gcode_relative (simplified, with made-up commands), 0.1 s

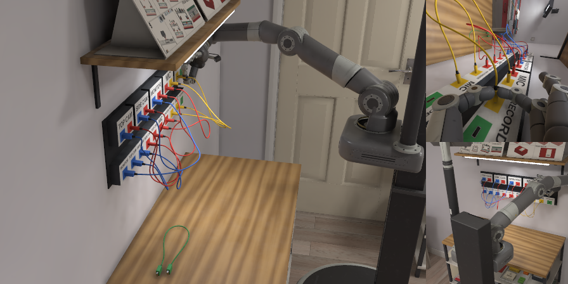R 795 78 1226, 2 90 -44, -5 44 90, 3, tips 0 -16 157, 30 94 176, 0 10 160, -30 106 172. Base. Camera -7 1846 1852, 32 -85 -42, -93 -36 1

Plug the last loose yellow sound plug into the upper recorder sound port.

G91 G1 X2.0 Y0.5 Z0.0 A-0.1 B-0.2 C-0.4 S0.0
